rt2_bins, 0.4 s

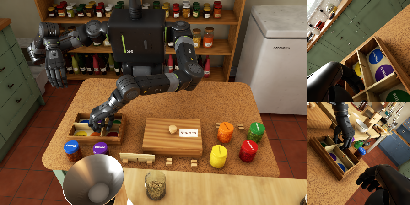R 420 -271 997, 13 6 -99, 92 38 14, 60, tips 14 9 124, 21 84 125, 4 84 125, -13 85 122, -28 87 109. L 600 -65 904, 14 -5 -99, -17 98 -7, 19, tips 15 -29 124, 23 -64 125, 7 -64 125, -10 -40 62, -21 -40 56. Base. Camera 1209 225 1590, -75 -10 -66, -11 99 -3

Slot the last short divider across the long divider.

0 128 128 128 128 128 128 95 128 128 128 128 128 128 128 128 128 128 128 128 128 128 128 128 128 131 128 128 128 203 128 128 128 128 128 128 128 128 128 128 128 131 129 129 130 128 128 128
